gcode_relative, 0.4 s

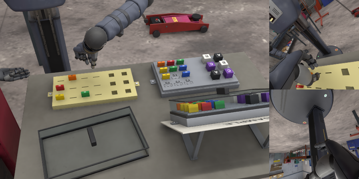R 60 -171 683, 5 98 20, -58 19 -80, 96, tips 15 -12 123, 21 106 124, 4 106 125, -13 107 122, -28 104 102. L 433 162 965, -4 -1 -100, 95 30 -4, 16, tips 15 -32 124, 23 -62 125, 6 -62 125, -10 -40 66, -21 -40 59. Base. Camera 1305 79 1666, -68 21 -70, 29 96 0

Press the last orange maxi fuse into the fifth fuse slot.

T2 G91 G1 X-15.4 Y-69.5 Z-26.5 A0.2 B0.0 C-20.9 S15.8
